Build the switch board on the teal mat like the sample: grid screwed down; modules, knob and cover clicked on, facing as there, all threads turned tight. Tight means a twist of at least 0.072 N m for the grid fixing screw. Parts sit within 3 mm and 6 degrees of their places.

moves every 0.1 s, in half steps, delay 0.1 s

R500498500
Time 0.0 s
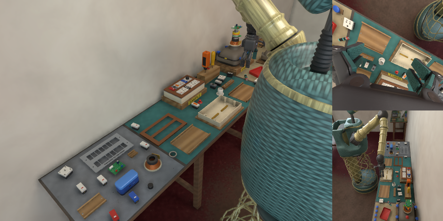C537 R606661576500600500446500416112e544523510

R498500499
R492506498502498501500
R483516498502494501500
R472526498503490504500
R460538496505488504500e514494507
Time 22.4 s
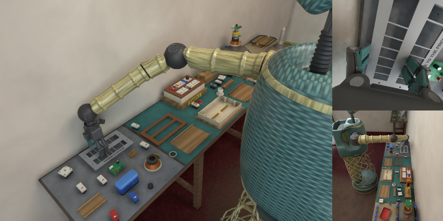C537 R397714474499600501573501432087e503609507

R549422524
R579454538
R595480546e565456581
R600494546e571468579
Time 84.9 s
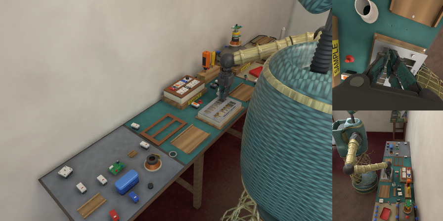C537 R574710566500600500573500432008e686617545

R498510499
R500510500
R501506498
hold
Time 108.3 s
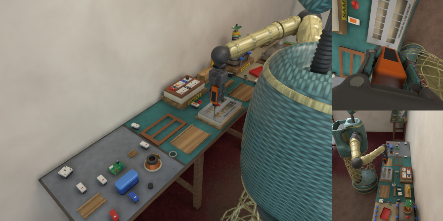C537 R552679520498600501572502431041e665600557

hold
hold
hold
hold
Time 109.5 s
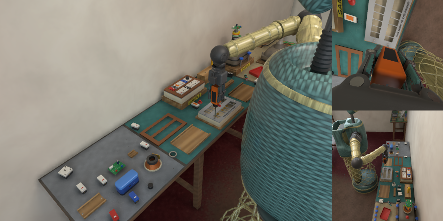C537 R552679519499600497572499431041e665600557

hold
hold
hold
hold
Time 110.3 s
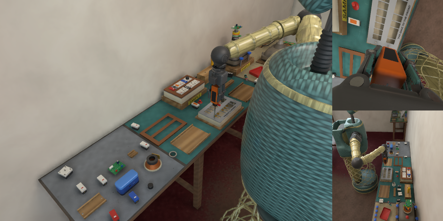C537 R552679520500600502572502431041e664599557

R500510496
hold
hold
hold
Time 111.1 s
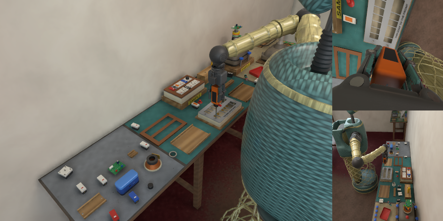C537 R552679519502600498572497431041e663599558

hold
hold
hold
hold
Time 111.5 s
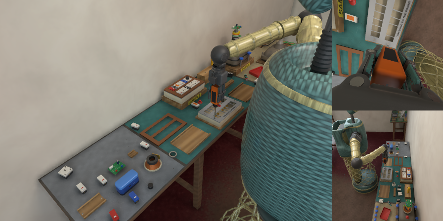C537 R552679519498600497572499431041e665600557

hold
hold
hold
hold
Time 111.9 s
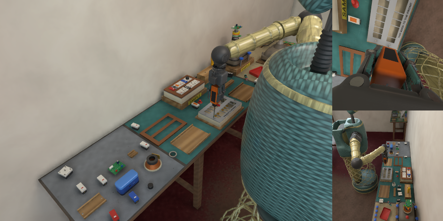C537 R551679520497600501572503431041e665600557

hold
hold
hold
hold
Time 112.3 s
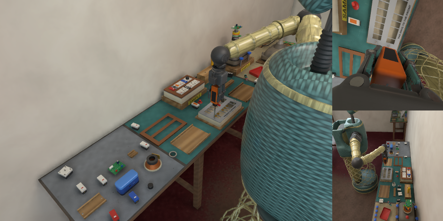C537 R552679520499600502572502431041e664599558

hold
hold
hold
hold
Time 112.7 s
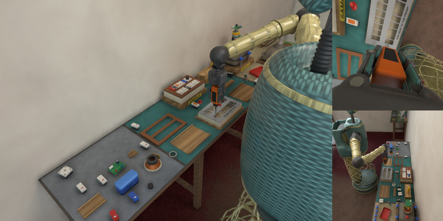C537 R552679520502600501572500431041e662598558

hold
hold
hold
hold
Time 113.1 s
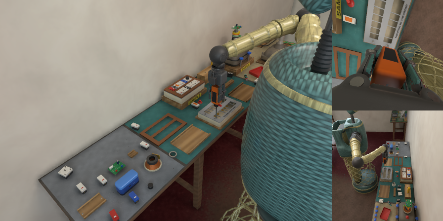C537 R552679519502600498572497431041e663598558

hold
hold
hold
hold
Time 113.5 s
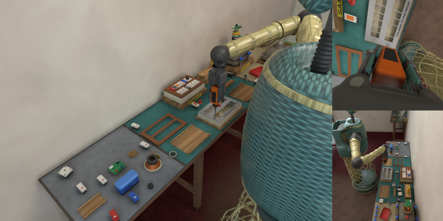C537 R552679519499600497572499431041e665600557

hold
hold
hold
hold
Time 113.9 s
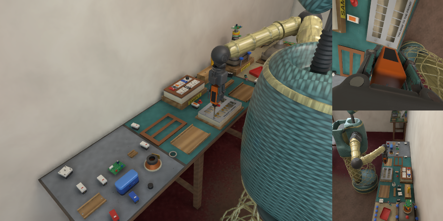C537 R551679520497600499572502431041e666600557

hold
hold
hold
hold
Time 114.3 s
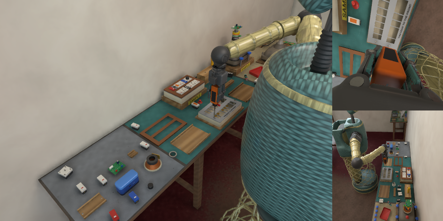C537 R552679520498600502572503431041e665600557

hold
hold
hold
hold
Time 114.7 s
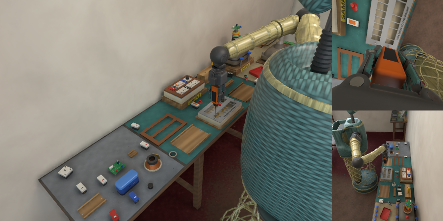C537 R552679520501600502572500431041e663598558

hold
hold
hold
hold
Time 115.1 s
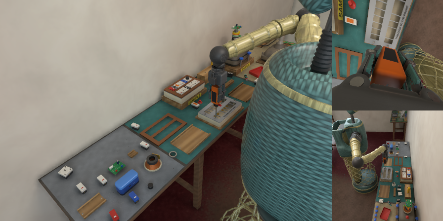C537 R552679519503600499572497431041e662598558

hold
hold
hold
hold
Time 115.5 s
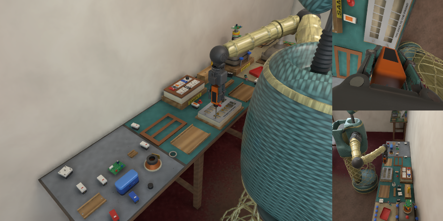C537 R552679519501600497572497431041e663599558

hold
hold
hold
hold
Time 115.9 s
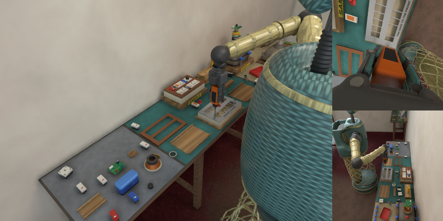C537 R552679519498600498572500431041e665600557

hold
hold
hold
hold
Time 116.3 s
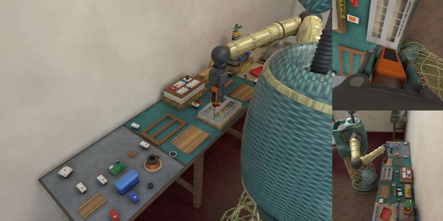C537 R551679520497600500572502431041e665600557

hold
hold
hold
hold
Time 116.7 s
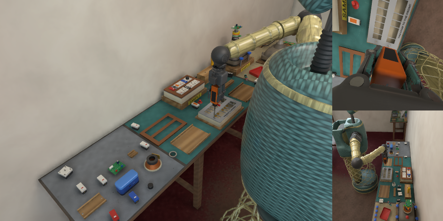C537 R552679520499600502572502431041e664599558

hold
hold
hold
hold
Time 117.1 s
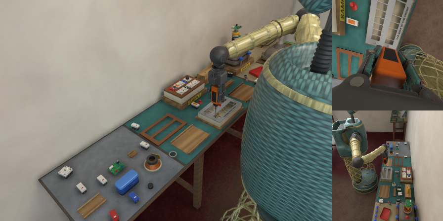C537 R552679520502600502572500431041e662598558

hold
hold
hold
R498506504
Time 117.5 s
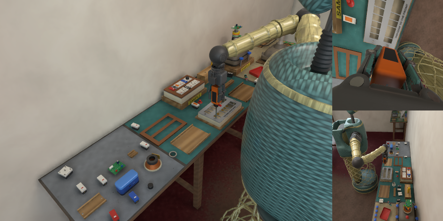C537 R552679519502600498572497431041e663598558

R498494504
R498480504
R497468501
R500468500
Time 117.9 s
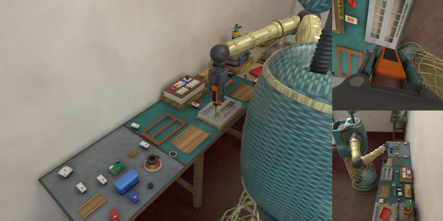C537 R552676520500600499572499431041e664599557

R502478496
R501486498
hold
R498496499
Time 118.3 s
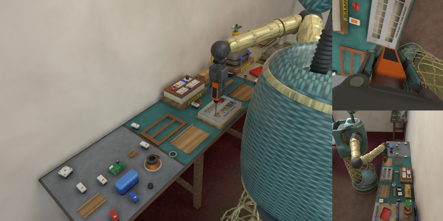C537 R552672520500600500572500431041e665599557

hold
hold
R501510498501500503500
R501520498503498504500
R501518498501498503500
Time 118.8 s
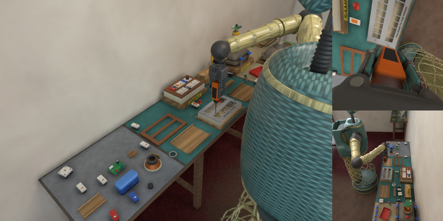C537 R552673520499600500572500431041e666599557

R501512498
R501510498
R501508498502500501500
R499508497
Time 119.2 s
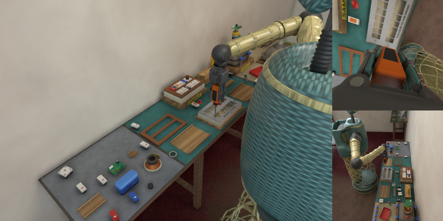C537 R552677520498600500573502431041e666600557

R499510497
R500508500
R500510500
R500512500
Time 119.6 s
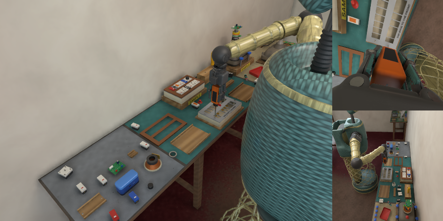C537 R552678520498600501573502432041e666600557

R500512500
hold
hold
hold
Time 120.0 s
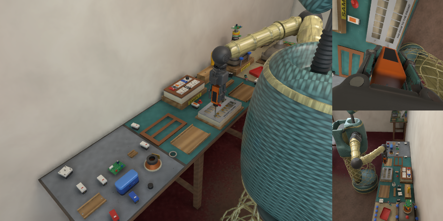C537 R552678520498600501573502432041e666600557

hold
hold
hold
hold
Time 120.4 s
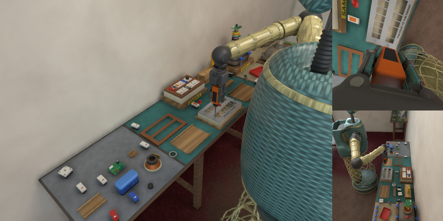C537 R552678520498600501574502433041e665600557

hold
hold
R500504500
R500496500
R500494500500498500500
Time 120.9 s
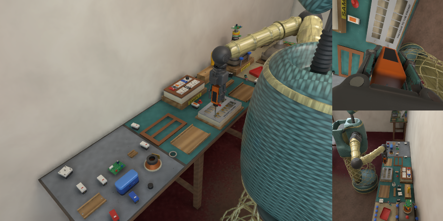C537 R552678520498600501574502433041e666600557

R500494500500494500500
R498496499500492500500
R499494497500492500500
R501488498
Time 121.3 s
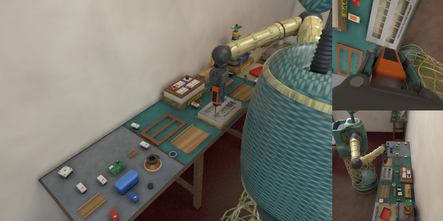C537 R552678520498600500577502436041e666601557

R502482501
R508474506
R516470517
R536478540500502500500
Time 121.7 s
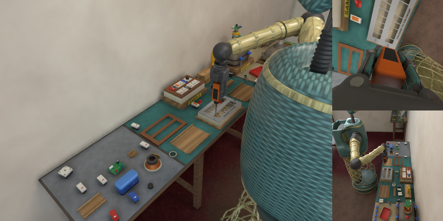C537 R554674521498600500578502437041e668602556

R557490561500504500500
R569496573502504501500e591586440
R572496577503504499500
R572496577501504498500
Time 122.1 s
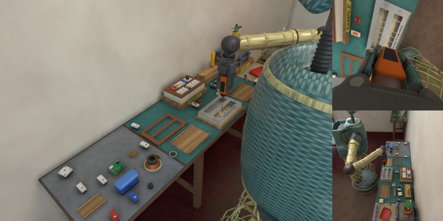C537 R567672535497600500576502435041e685617546

R570496576501504498500
R570496576503504499500
R567496573503504499500
R551498556501504498500
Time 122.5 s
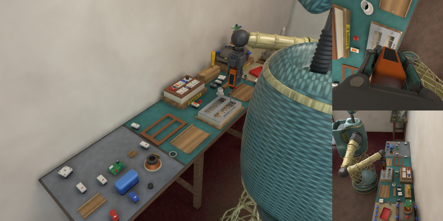C537 R582671551497600500574502433041e699632532

R533500538
R515504519
R505504504
R499500497
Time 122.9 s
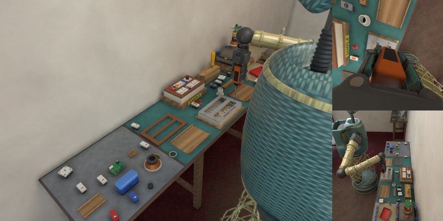C537 R589673559498600500573502432041e704636527

hold
hold
hold
hold
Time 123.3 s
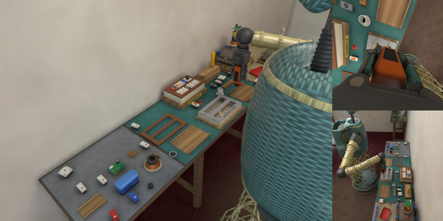C537 R589673559498600500573502432041e704635527

R498498499
hold
hold
hold
